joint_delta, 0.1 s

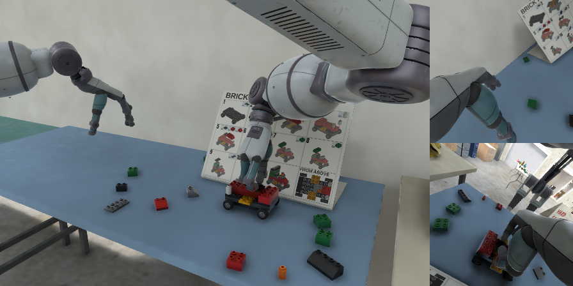R joints 78 29 -89 80 96 -99 -131, 588 -117 64, 1 0 -100, -100 -6 -1, 5, tips 24 41 131, 26 78 135, 9 54 90. L joints 9 58 -4 121 42 -64 24, 559 403 164, -1 1 -100, -99 10 1, 119, tips 21 14 152, 30 -130 154, 6 -130 154. Torso joints 534. Base. Camera -119 -468 447, 79 53 -31, 56 -83 -1

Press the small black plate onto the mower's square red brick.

R503502503505504494503509t500492503i499502500m500501503 L499500500500500500500500t500500500 B500500500
